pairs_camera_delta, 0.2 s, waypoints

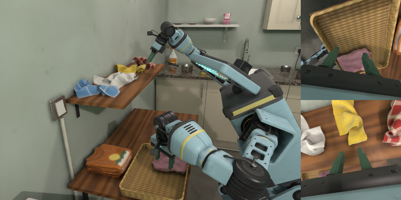R -6 -238 1247, -49 75 43, 25 -35 90, 36. L 57 257 865, 1 84 54, -72 -37 59, 62. Base. Camera 1491, -1 -93 -37

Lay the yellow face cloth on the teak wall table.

R: position x=-10 y=+16 z=+8 rotation rx=+0.3 ry=-0.1 rz=+0.3 | L: position x=+0 y=+0 z=+0
